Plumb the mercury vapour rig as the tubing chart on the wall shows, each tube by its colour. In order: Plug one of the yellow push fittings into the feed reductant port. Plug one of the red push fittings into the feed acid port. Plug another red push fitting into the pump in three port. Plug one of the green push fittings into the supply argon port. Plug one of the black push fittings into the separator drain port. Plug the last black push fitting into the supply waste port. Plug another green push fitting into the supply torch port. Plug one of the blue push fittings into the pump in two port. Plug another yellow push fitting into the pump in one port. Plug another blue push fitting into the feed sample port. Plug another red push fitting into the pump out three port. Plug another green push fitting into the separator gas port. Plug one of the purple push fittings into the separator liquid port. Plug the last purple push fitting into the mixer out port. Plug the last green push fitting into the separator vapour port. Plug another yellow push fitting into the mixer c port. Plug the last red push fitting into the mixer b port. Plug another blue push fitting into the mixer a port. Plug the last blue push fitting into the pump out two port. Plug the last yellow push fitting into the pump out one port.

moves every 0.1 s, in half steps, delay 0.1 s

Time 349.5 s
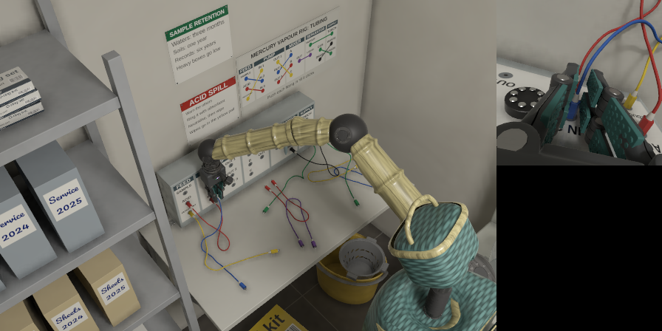C545 R442852566495600506421500439013e553754531

R502500498
hold
hold
R500500498500500500512
hold
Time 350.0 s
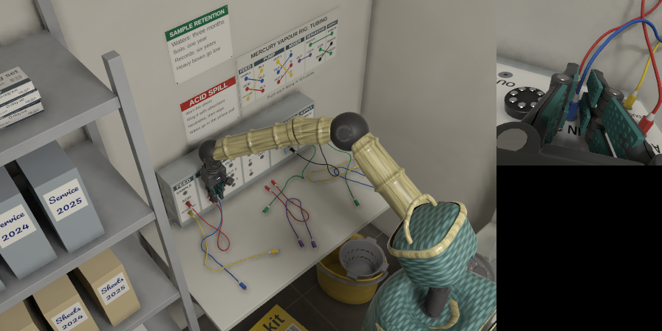C545 R442852566494600507421500439013e554753531

hold
hold
hold
hold
R509478489
R518460476500502500500
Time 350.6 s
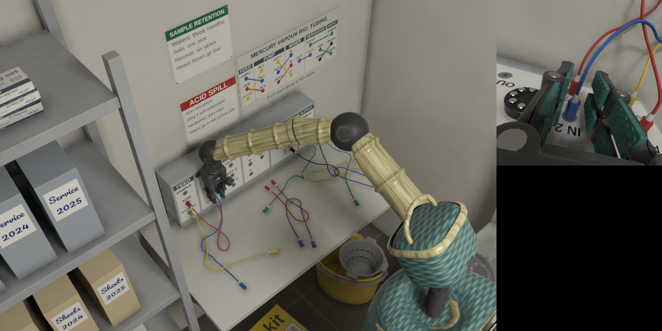C545 R442852566494600507421500439026e554753531

R530464460500516500500
R536486453500528498500
R532504455500536498500e512460475
R527512462498538498500e506472478
R527516466498538500500
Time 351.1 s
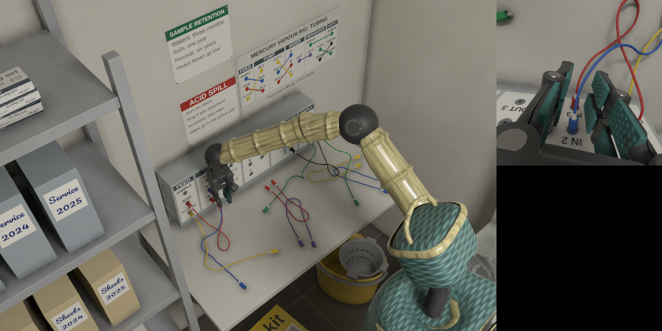C545 R449847556496600508411500454026e559742525

R527516466498538500500
R525514466498538498500
R525516466498538498500
R525516468498538500500
R527516468498538500500e498480476
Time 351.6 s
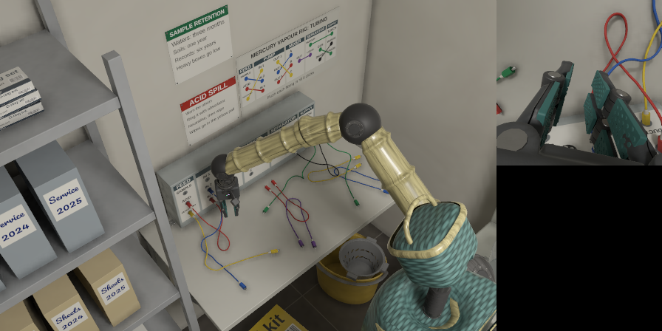C545 R457851546499600508400500491026e559735517

R525516468498538500500e498482476
R525516470498538500500e494482471
R525516472498538500500e495482469
R527514470498538500500e495482469
R527514472498538500500e495482469
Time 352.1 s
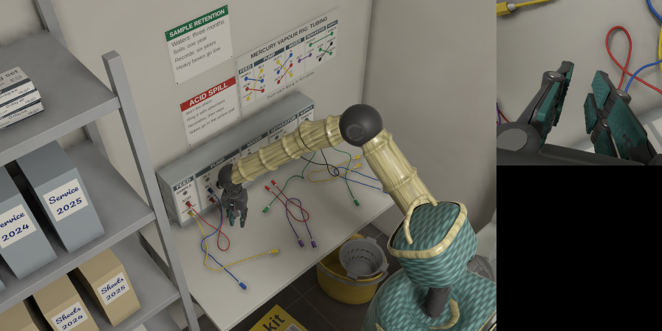C545 R463856538501600506404499527026e557729510

R527516472498538500500e492484471
R526516474500538500500e493486469
R528516474500538500500
R526516474498538500500
R528514476498538500500
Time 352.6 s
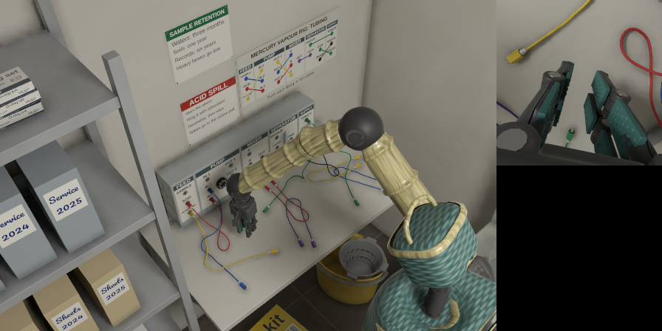C545 R471860530502600504419499559026e556724501

R528516476498538500500
R528516474500538500500
R528514476500538500500e496488474
R530516477500538500500
R532516479498538502500
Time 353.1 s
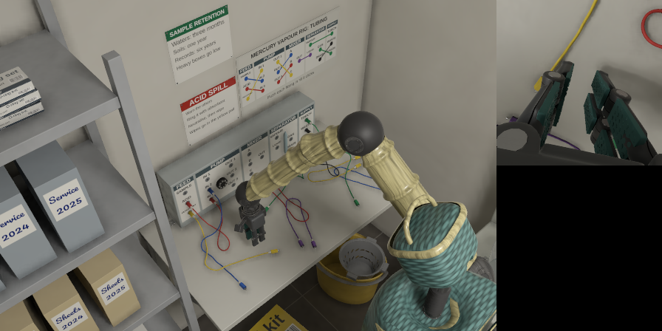C545 R477864524503600502442500582026e554721492

R532516479498538502500
R530516481500534500500
R526518482500530500500
R519518488500522500500
R513516493500514500500
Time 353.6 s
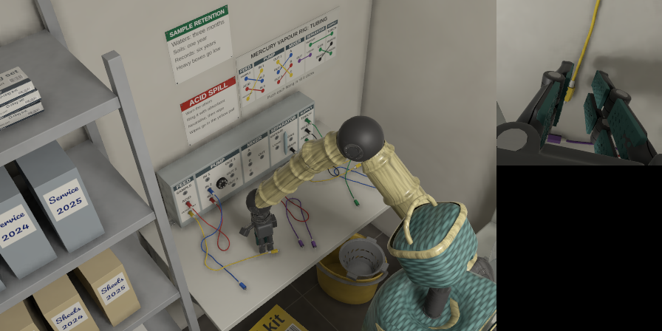C545 R486870519502600501474500597026e553719485

R507510495500506500500
R502504498500502500500
hold
hold
R498516498
R496534496
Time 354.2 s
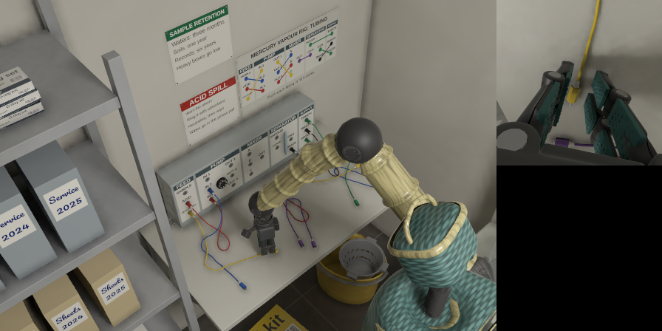C545 R487872518502600501479500598026e551719484

R496538498e482522517
R498530500e489516515
R500514500e493508507
Re498502502
R500504498500498500474
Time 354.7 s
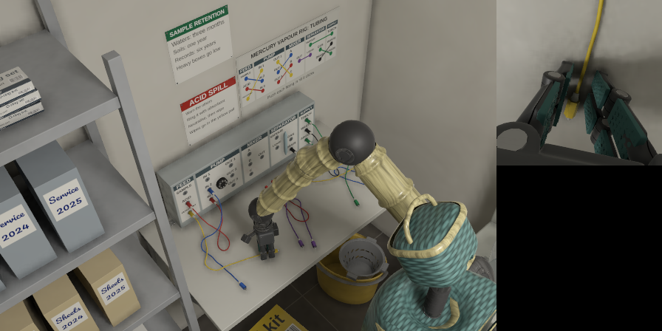C545 R486879518502600501478500598026e548723486

hold
hold
hold
hold
hold
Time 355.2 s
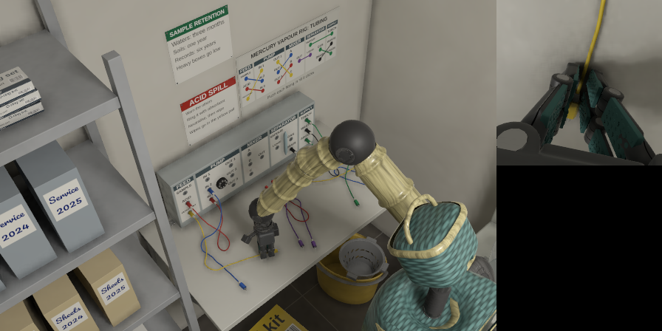C545 R486879518501600501478500597013e548723487

hold
hold
hold
hold
hold
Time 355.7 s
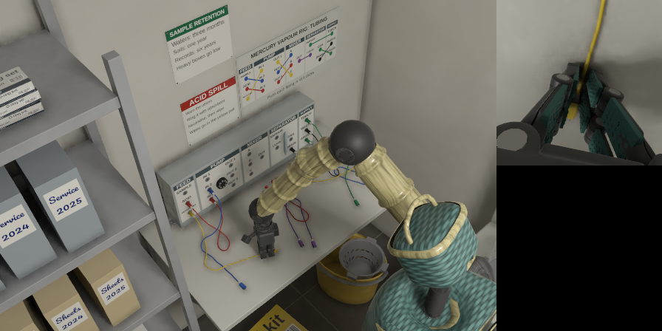C545 R486879518501600501478500597013e548723487

R498476500
R496448502500496500500
R487428507500484500500
R479428514500470500500
R470440519498464500500
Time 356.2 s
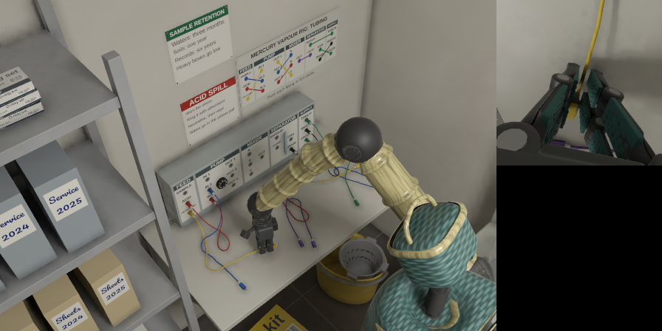C545 R485872518501600501475499597013e553719485

R470454519498462498500
R470460519500460500500e519500534
R472464520500462500500e519502536
R474468520500462500500e517506536
R474472522500460500500
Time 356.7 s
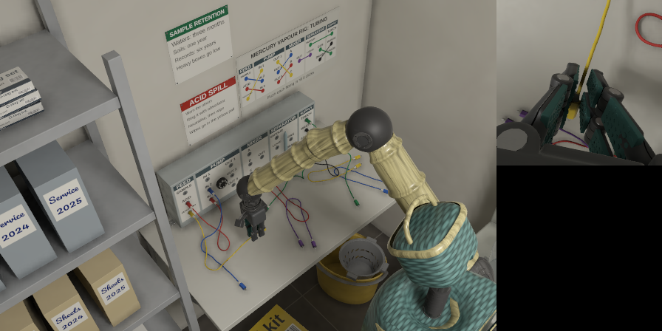C545 R477856524502600501441500581013e559717492

R472474522500460500500
R474478522500462500500
R474482522500462500500
R474486522500462502500
R476488522500460500500e506520541
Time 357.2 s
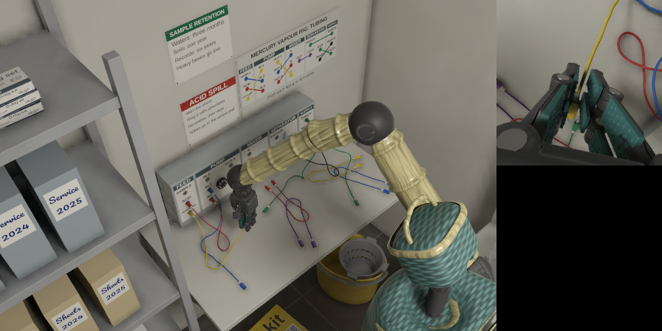C545 R470850530501600502416500554013e562720501

R476488524500460500500e506522541
R476490526500462500500e505522537
R476490524500462502500e503522534
R476488526502460502500e505522535
R478488526502460500500
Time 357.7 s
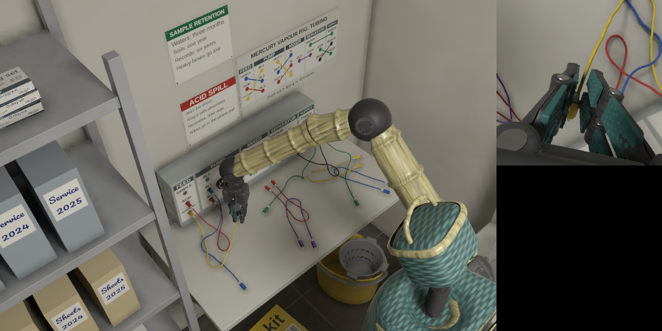C545 R464847537501600502402500520013e563726511

R478488526500462500500
R475486528500462500500
R477484530500462500500
R477484528500462500500
R475480530500460502500
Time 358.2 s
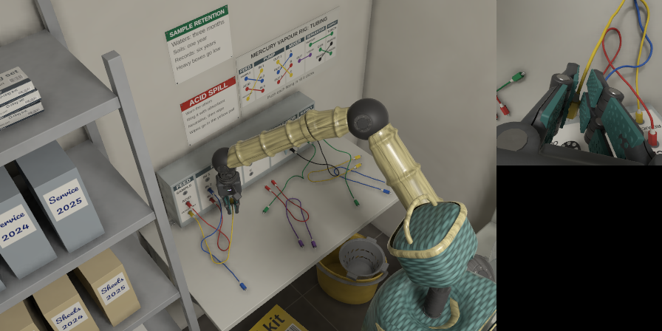C545 R458843544500600502401500484013e564733520

R475480532500462502500e501528532
R475478532500462500500e499530530
R475480534500462500500
R468486541502466502500
R464494547502472502500
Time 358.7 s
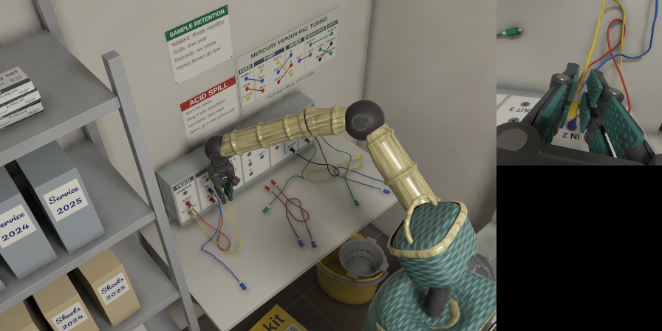C545 R452838553499600502414500450013e563740527

R466502543500484500500
R473508532500494500500
R485506515
hold
hold
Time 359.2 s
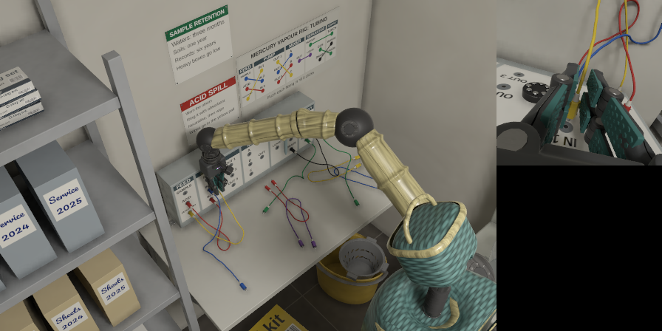C545 R445838563498600502421500438013e557749530

R502498500
hold
hold
hold
R493500505
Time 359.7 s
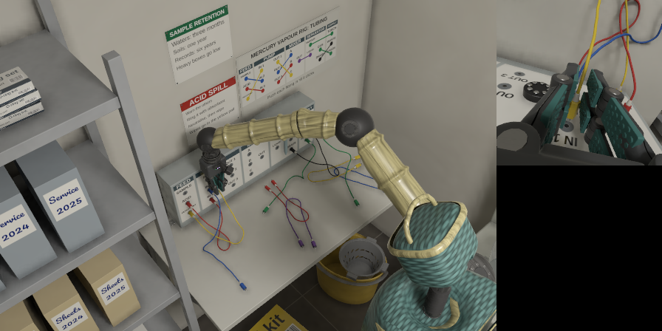C545 R445838563498600502421500438013e557748530

R489500513
R487500515
R487498515e490518505
R489498513
R487498515
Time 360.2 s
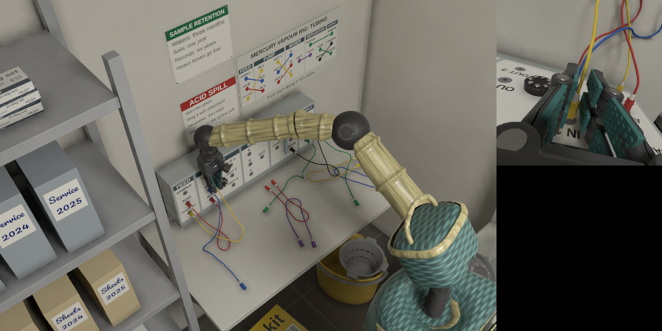C545 R442838565499600501421500439013e555752530

R489500515
R491500511
R498500502
R502500496
R503500494
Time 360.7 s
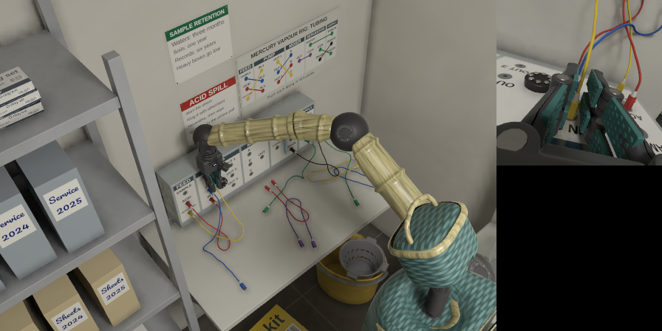C545 R442838567498600502421500438013e554753531

R503498494
hold
hold
R503498494500500500513
hold
hold
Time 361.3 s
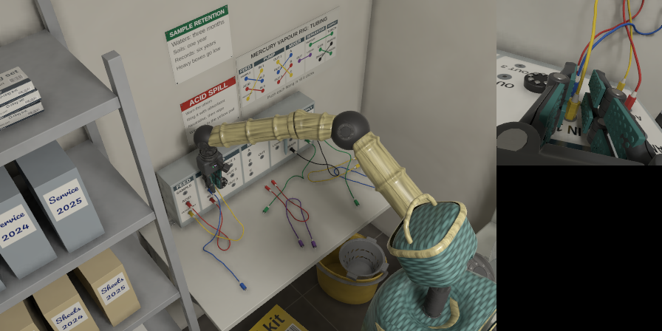C545 R442838566498600503421500439026e555752530

hold
hold
hold
hold
R509478489
R518460477500496500500
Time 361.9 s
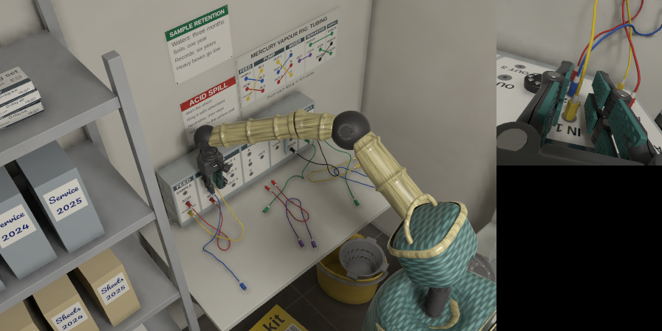C545 R442838566498600503421500439026e555751530

R527464464500484500500
R530486456500470498500e536476507
R525508462498464498500e531490515
R521516472498462500500e525496514
R517516471498460500500e521500514
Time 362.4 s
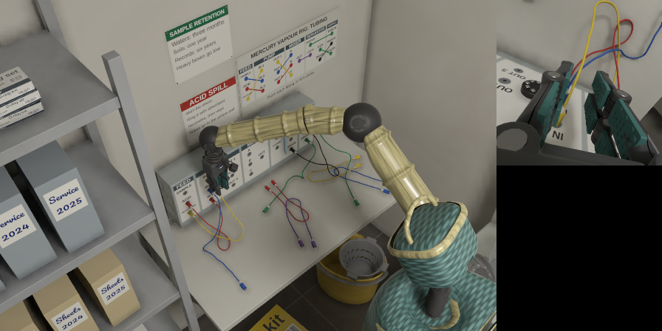C545 R448833557498600502434500425026e563744531

R517516471500460500500e519504516
R517518471500462500500e517504516
R514518473500462500500e517506516
R514516473498462500500
R514516473498462500500
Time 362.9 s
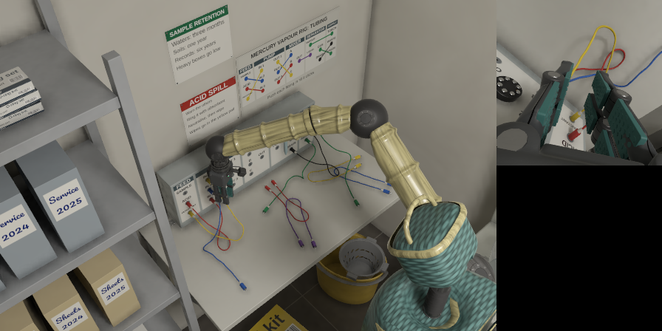C545 R452837550497600501465500406026e568745534

R514516473500462500500
R512516473500462500500
R510516473500460500500
R510516473500462498500e509514517
R510516475500462498500e507516517
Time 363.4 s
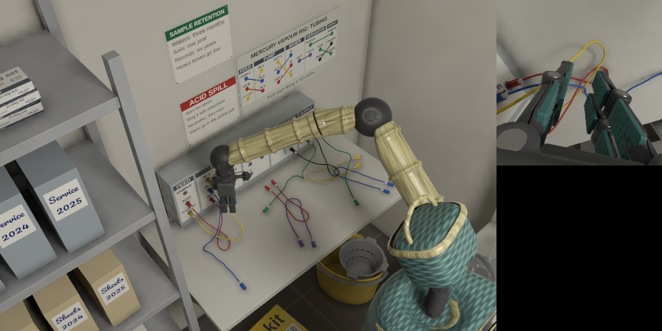C545 R456841543497600500497500400026e571746537

R508518473498462500500
R508518473498462500500
R508516473500462500500
R506516474500462500500
R506516472500460500500
